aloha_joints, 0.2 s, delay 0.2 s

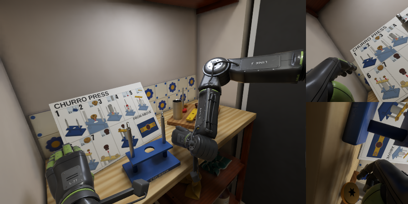R joints 89 -4 -130 101 42 -112 76, 448 -100 32, 24 -87 -42, 96 26 0, 44, tips 15 6 124, 15 87 125, 6 43 74, -10 40 66, -22 39 60. L joints -1 15 23 120 54 -43 -30, 511 319 131, 76 -14 -64, -63 11 -77, 96, tips 15 12 123, 21 -106 124, 4 -106 125, -13 -107 122, -28 -104 102. Torso joints 398. Base. Camera 143 383 407, 68 -66 -32, -72 -69 -9
[-0.016, 0.254, 0.395, 2.094, 0.937, -0.749, -0.523, 1.00, 0.015, 0.012, 0.123, 0.021, -0.106, 0.124, 0.004, -0.106, 0.125, -0.013, -0.107, 0.122, -0.028, -0.104, 0.102, 1.551, -0.063, -2.276, 1.764, 0.741, -1.956, 1.330, 0.46, 0.015, 0.006, 0.124, 0.015, 0.087, 0.125, 0.006, 0.043, 0.074, -0.010, 0.040, 0.066, -0.022, 0.039, 0.060, 0.398, 0.000, 0.000, 0.000]

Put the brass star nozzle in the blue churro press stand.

[-0.017, 0.254, 0.395, 2.094, 0.937, -0.748, -0.523, 1.00, 0.015, 0.012, 0.123, 0.021, -0.106, 0.124, 0.004, -0.106, 0.125, -0.013, -0.107, 0.122, -0.028, -0.104, 0.102, 1.504, -0.010, -2.244, 1.756, 0.679, -1.972, 1.299, 0.38, 0.015, 0.011, 0.124, 0.015, 0.081, 0.125, 0.006, 0.043, 0.074, -0.010, 0.040, 0.065, -0.021, 0.039, 0.060, 0.398, 0.000, 0.000, 0.000]
